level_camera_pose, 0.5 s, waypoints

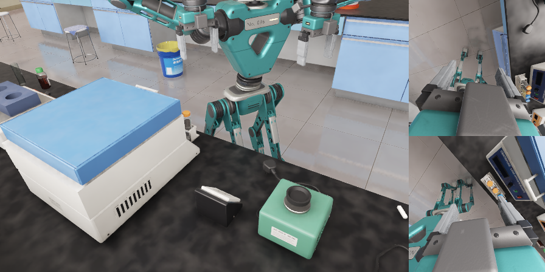R -35 302 879, 2 100 0, -92 2 -40, 94. L 319 336 861, 0 100 0, -90 0 -43, 94. Camera 1457, -4 58 81, 100 6 0
R491575470502600500408502460094 L580584465500600500410500457094

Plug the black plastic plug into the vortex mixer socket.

R489581465520598504402521496094
